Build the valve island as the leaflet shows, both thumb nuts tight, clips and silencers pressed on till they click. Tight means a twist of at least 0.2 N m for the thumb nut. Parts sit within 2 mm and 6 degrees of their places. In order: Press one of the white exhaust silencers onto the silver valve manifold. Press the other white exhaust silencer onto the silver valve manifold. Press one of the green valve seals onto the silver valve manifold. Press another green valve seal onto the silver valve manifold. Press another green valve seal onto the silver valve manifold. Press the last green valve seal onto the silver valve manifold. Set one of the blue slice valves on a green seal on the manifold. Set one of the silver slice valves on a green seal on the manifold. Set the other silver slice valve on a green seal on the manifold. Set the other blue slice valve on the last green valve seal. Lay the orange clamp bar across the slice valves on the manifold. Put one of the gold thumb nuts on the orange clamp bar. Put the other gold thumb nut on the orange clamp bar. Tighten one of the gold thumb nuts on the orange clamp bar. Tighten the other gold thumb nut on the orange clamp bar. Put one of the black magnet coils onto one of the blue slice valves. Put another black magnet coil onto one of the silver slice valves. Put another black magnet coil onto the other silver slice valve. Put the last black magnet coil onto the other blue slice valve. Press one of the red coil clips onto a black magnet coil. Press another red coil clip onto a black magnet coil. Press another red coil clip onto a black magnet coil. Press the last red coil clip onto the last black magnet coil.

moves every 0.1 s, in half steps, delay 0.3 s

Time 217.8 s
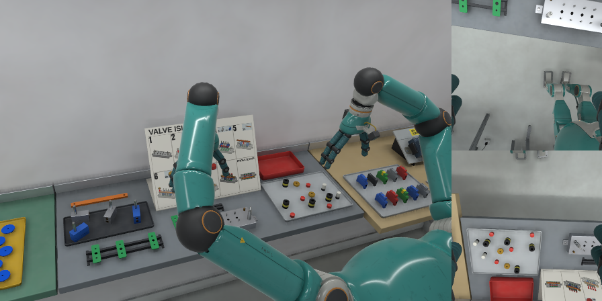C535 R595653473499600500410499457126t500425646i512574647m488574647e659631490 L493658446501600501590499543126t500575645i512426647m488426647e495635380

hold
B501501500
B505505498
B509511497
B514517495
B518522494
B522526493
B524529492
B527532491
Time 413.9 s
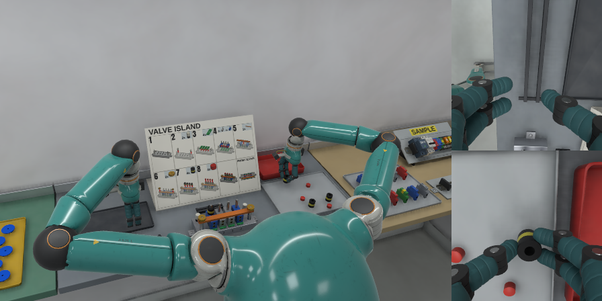C535 R575731547498600504464495593015t500484645i512514647m488517646e645669513 L443707457500600500465500594028t500523645i512478647m488477647e421661386

hold
R494484495
R485468486
R464460464e486478502
R445460444e471476508
R427460431e455474514
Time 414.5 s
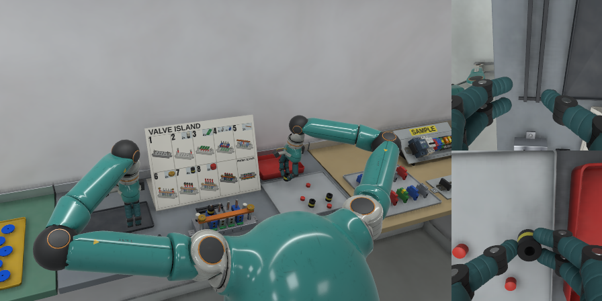C535 R575729547498600504464495593015t500484645i512514647m488517646e644668513 L443707457500600500465500594028t500523645i512478647m488477647e421661386

R418464426
R413474424500500500500
R410480424
R407484425
R407486427502500501500e408480510
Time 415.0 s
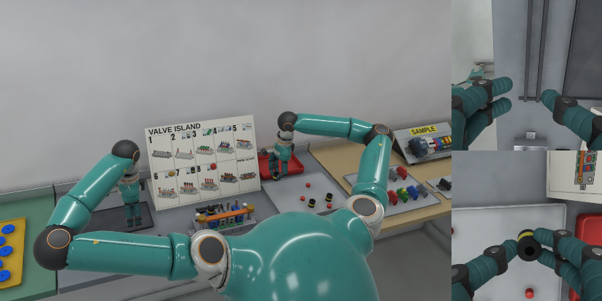C535 R559718532498600504464495593015t500484645i512514647m488517646e635661515 L443707457500600500465500594028t500523645i512478647m488477647e421661386

R408486428e405476502
R409484426
R407484425
R409484426
R417488432
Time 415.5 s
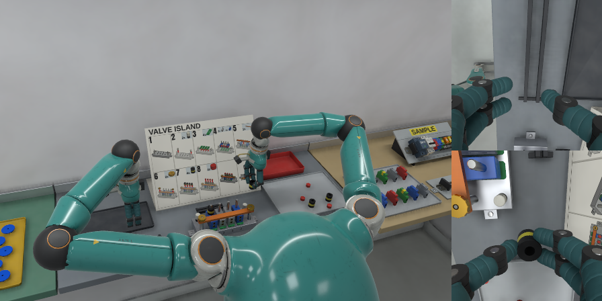C535 R535713511498600506464494593014t500484645i512514647m488517646e610656519 L443707457500600500465500594028t500523645i512478647m488477647e421661386

R428490442501500503500e419484474
R452500461
R473508478
R488510492
hold
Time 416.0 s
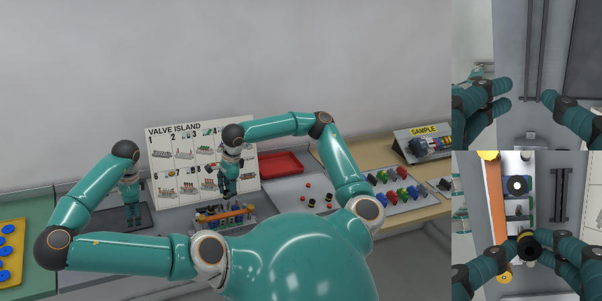C535 R512710492498600506464494593014t500484645i512514647m488516646e584653514 L443707457500600500465500594028t500523645i512478647m488477647e421661386

hold
hold
hold
R501504498
R501508498
R500510500
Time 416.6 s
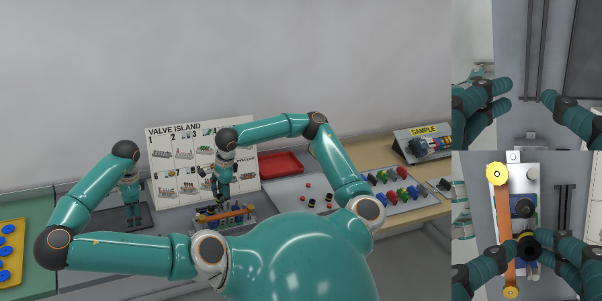C535 R508711489497600506464493593014t500484645i512514647m488516646e580653513 L443707457500600500465500594028t500523645i512478647m488477647e421661386

R500512500
R500522500
R500532500
R500536500
R500534500
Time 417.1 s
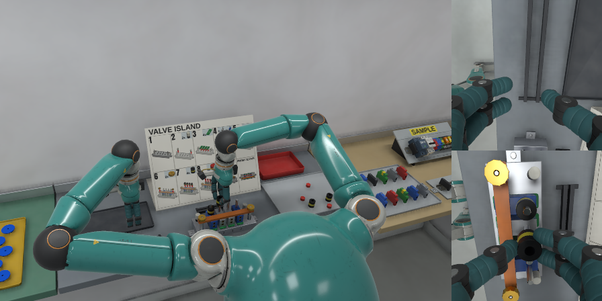C535 R508714489497600506464493593014t500484645i512514647m488516646e580654513 L443707457500600500465500594028t500523645i512478647m488477647e421661386

R500526500
R500514500
hold
hold
Rt500509497i500492497m500493497
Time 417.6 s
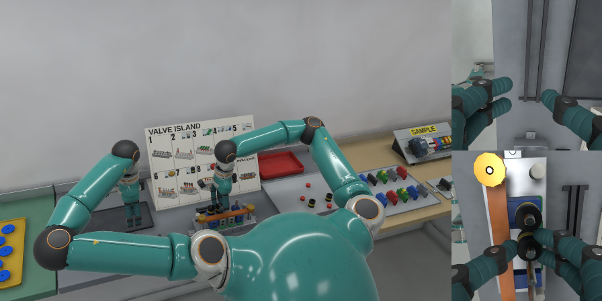C535 R508722489497600506464494593014t500484645i512514647m488516646e579658514 L443707457500600500465500594028t500523645i512478647m488477647e421661386

R500498500t500503499i500497499m500497499
Rt500499500i500501500m500501500
Rt500498500i500502500m500502500
Rt500497500i500503500m500503500
R500496500t500496500i500504500m500504500
R504482502t500495500i500507500m500506500
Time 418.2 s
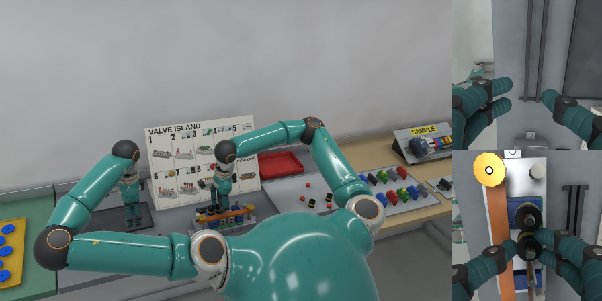C535 R508722489497600506464494593017t500482645i512516647m488518646e579659515 L443707457500600500465500594028t500523645i512478647m488477647e421661386

R513468504t500496500m500503500
R542470514t500497500e546478507
R574482526
R599496535
R610506539499500497500
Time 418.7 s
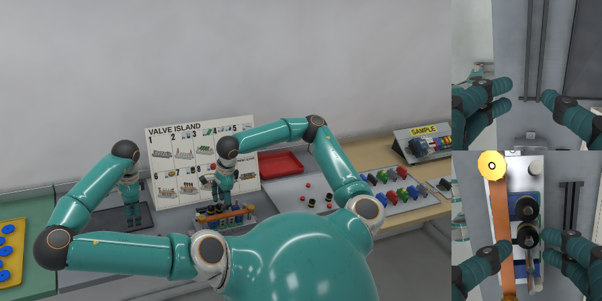C535 R510718490496600506464493593029t500477645i512523647m488523646e581657514 L443707457500600500465500594028t500523645i512478647m488477647e421661386

R614510541
R612510540e623506498
R612510540498500499500e627506487
R612510540
R612510540
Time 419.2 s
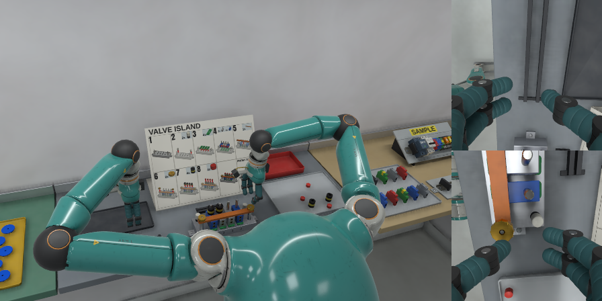C535 R538717500497600506464493593031t500476645i512524647m488523646e608657519 L443707457500600500465500594028t500523645i512478647m488477647e421661386

R612510540
R612510540
R612510540499500497500
R611510541
R613510542
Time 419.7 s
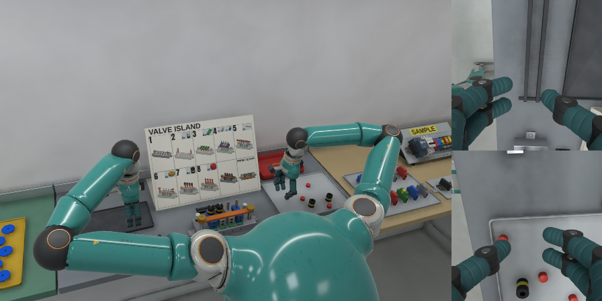C535 R569720511497600505464494593031t500476645i512524647m488523646e643660511 L443707457500600500465500594028t500523645i512478647m488477647e421661386

R612510540
R610508539498500499500
R600508536
R587510532
R558514522
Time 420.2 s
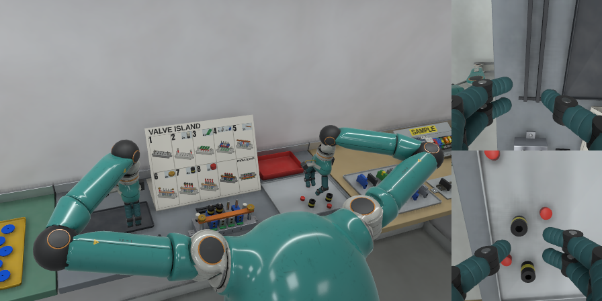C535 R599723523497600505464495593031t500475645i512524647m488523646e668662492 L443707457500600500465500594028t500523645i512478647m488477647e421661386

R530518512
R511514505
hold
hold
hold
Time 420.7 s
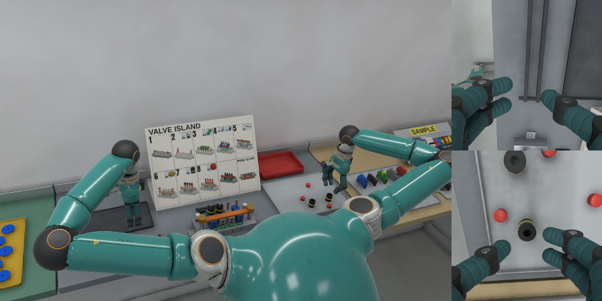C535 R616727529498600504464495593031t500475645i512524647m488523646e676662480 L443707457500600500465500594028t500523645i512478647m488477647e421661386

R498514499
R498528499
R499536497
R499536497
R498532499
R499524502
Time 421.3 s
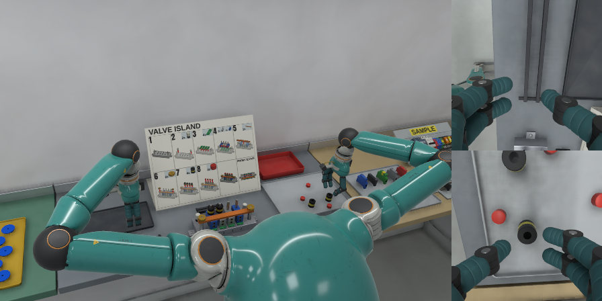C535 R616730529498600504464495593031t500475645i512524647m488523646e676662480 L443707457500600500465500594028t500523645i512478647m488477647e421661386

R500514500
R500504500
hold
hold
hold
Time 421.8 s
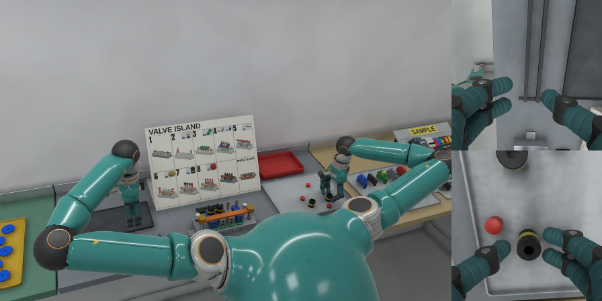C535 R616737529498600504464495593031t500475645i512524647m488523646e675663481 L443707457500600500465500594028t500523645i512478647m488477647e421661386

Rt500504500i500495499m500497500
R500502500t500505500i500494499m500496500
Rm500496500
Rt500505500i500495500m500496500
Rt500505500i500496500m500496500
Rt500505500i500496500m500496500
Rt500499500i500496500m500501500
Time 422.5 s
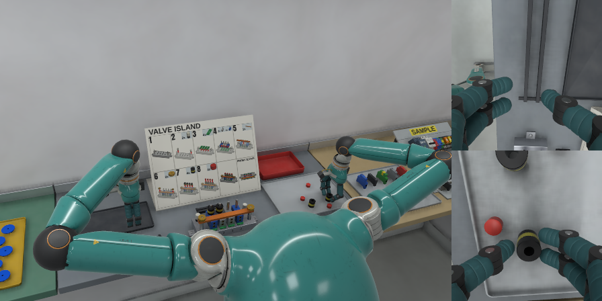C535 R616737529498600504464495593024t500479645i512520646m488520646e675663481 L443707457500600500465500594028t500523645i512478647m488477647e421661386

R500498500t500503499i500499500m500498500
R500484500t500508497i500496498m500494498
R502468501t500513495i500493497m500491497
R502464501t500509497i500494498m500493498
R500470500t500509497i500493498m500493498
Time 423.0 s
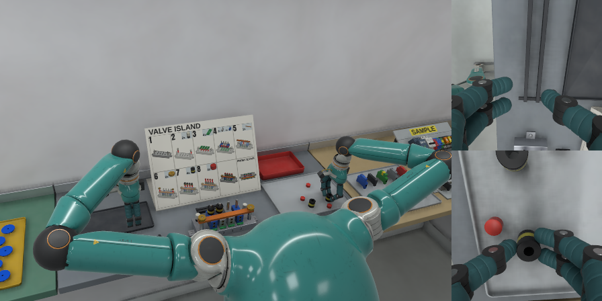C535 R616737529498600504464495593018t500482646i512515647m488518647e675663481 L443707457500600500465500594028t500523645i512478647m488477647e421661386

R500482500m500492498
Rm500492497
hold
Rt500510496
R496498500i500493497m500492497
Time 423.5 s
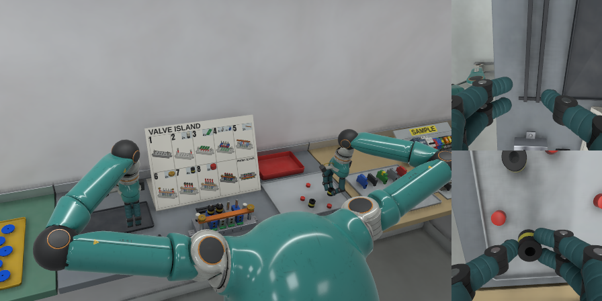C535 R616730529498600504464495593015t500485645i512515646m488517647e676662480 L443707457500600500465500594028t500523645i512478647m488477647e421661386

R488488496
R476476490m500491497
R446474478
R416478467t500511495i500493497
R400480459501500498500e456494563
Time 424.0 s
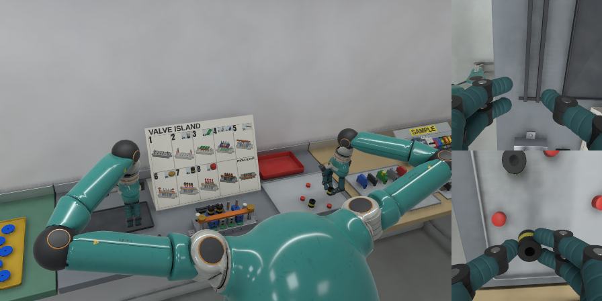C535 R615729529498600504464495593014t500484645i512514646m488517646e675662481 L443707457500600500465500594028t500523645i512478647m488477647e421661386

R392478458i500492498
R387476458t500511496m500490497
R388480456i500491497
R387480458502500501500
R386480459e390480564
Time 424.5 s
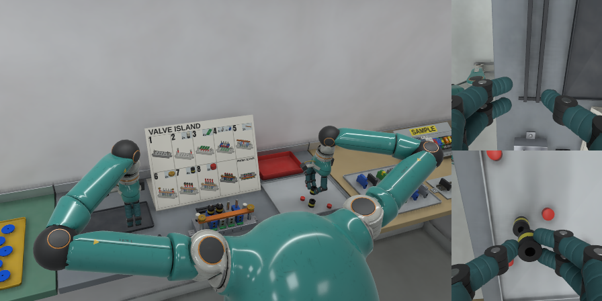C535 R593722520499600505464495593014t500485645i512515646m488517646e665661494 L443707457500600500465500594028t500523645i512478647m488477647e421661386

R385480461
R385480461
R385482461
R384480463e373478518
R384482463
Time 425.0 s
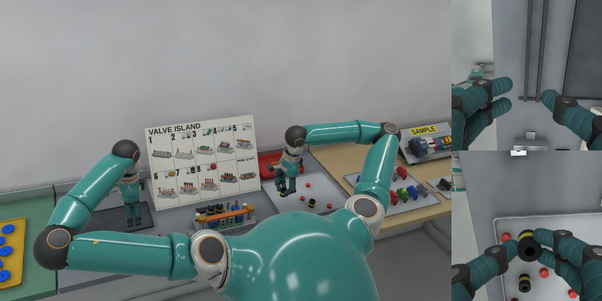C535 R562717508499600506464494593014t500485645i512514646m488517646e637658513 L443707457500600500465500594028t500523645i512478647m488477647e421661386

R386482464502500501500
R394484466
R410486471
R436498480
R463508489
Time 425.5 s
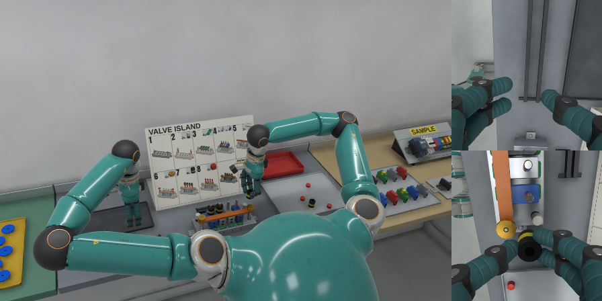C535 R530712497499600506464495593014t500485645i512514646m488517646e602653517 L443707457500600500465500594028t500523645i512478647m488477647e421661386

R486508497
hold
hold
hold
R501504498
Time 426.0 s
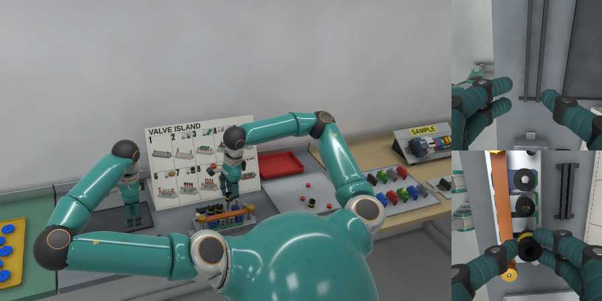C535 R515711492499600506464494593014t500485645i512514646m488517646e587653515 L443707457500600500465500594028t500523645i512478647m488477647e421661386

R501508498
R501510498
R500512500
R500520500e497504501
R500530500e498510504
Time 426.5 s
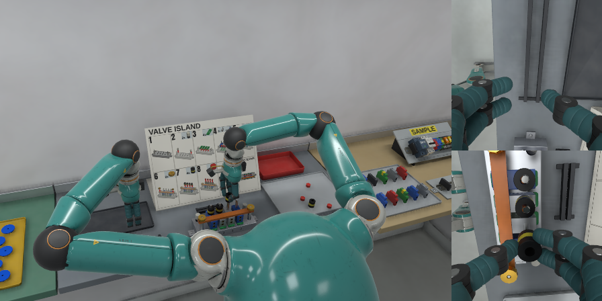C535 R516712492499600506464494593014t500485645i512514646m488517646e587653515 L443707457500600500465500594028t500523645i512478647m488477647e421661386

R500536500e497516505
R500538500e496516504
R500524500
R500512500
hold
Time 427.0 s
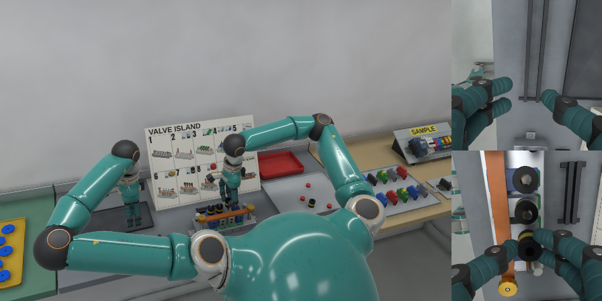C535 R515719492499600506464494593014t500485645i512514646m488517646e586656516 L443707457500600500465500594028t500523645i512478647m488477647e421661386

hold
Rt500509496i500494498m500492497
R500500500t500503499i500498499m500497499
Rt500499500i500501500m500501500
Rt500498500i500502500m500502500
Rt500497500i500503500m500503500
R500496500t500496500i500504500m500504500
R503482499t500494500i500508500m500506500
R510468503t500495500i500506500m500503500
